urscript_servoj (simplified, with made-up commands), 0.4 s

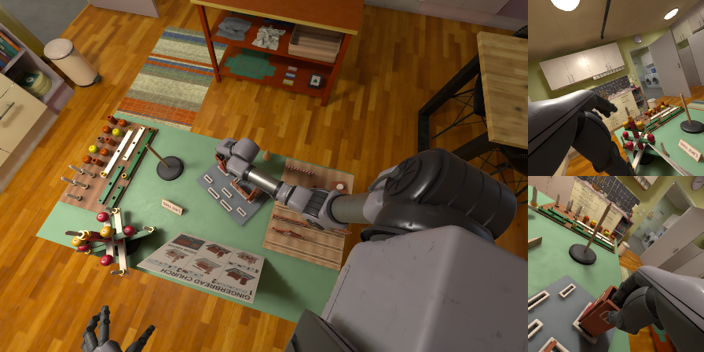R joints 8 4 75 -2 -43 8, 537 -313 151, 6 -2 -100, 99 -11 6, 1, tips 15 39 124, 21 57 125, 5 55 125, -12 43 56, -28 40 51. L joints -29 6 140 13 -43 10, 394 238 394, 50 -28 -82, -87 -9 -49, 96, tips 15 12 123, 26 -105 124, 5 -106 125, -16 -106 122, -40 -102 103. Torso joints 714. Base. Head -59 69. Camera 189 -48 1001, 19 -31 -93, -85 -52 0
right: servoj([0.1390, 0.0625, 1.3130, -0.0405, -0.7558, 0.1449])
right: rq_move(252)
right: set_thumb([0.015, 0.039, 0.124])
right: set_index([0.021, 0.057, 0.125])
right: set_middle([0.005, 0.055, 0.125])
right: set_ring([-0.012, 0.043, 0.056])
right: set_little([-0.028, 0.040, 0.051])
left: servoj([-0.4989, 0.0960, 2.4510, 0.2279, -0.7546, 0.1753])
left: rq_move(0)
left: set_thumb([0.015, 0.012, 0.123])
left: set_index([0.026, -0.105, 0.124])
left: set_middle([0.005, -0.106, 0.125])
left: set_ring([-0.016, -0.106, 0.122])
left: set_little([-0.040, -0.102, 0.103])
set_torso([0.714])
set_base([0.000, 0.000, 0.0000])
set_head([-1.0225, 1.2015])

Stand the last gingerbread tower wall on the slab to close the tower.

right: servoj([0.1425, 0.0615, 1.2848, -0.0433, -0.7302, 0.1472])
right: rq_move(255)
right: set_thumb([0.017, 0.056, 0.118])
right: set_index([0.020, 0.049, 0.122])
right: set_middle([0.005, 0.046, 0.121])
right: set_little([-0.027, 0.040, 0.051])
set_base([0.000, 0.000, -0.0001])
set_head([-1.0215, 1.2014])
